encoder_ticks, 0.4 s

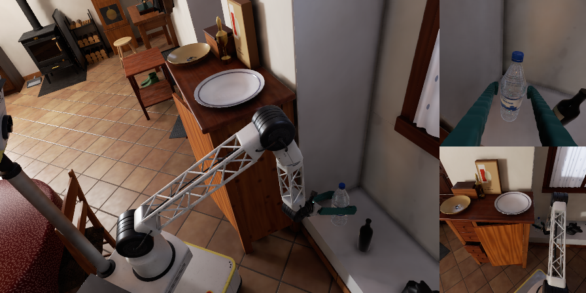R joints 51 60 119 -20 -53 0, 777 -715 394, 69 -42 -59, -52 -85 0, 115. Torso joints 212. Camera -309 -806 1800, 62 45 -64, 42 -88 -21
2631,2729,3402,1822,1443,2049,115,212

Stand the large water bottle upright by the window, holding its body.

2634,2723,3411,1815,1445,2056,124,212
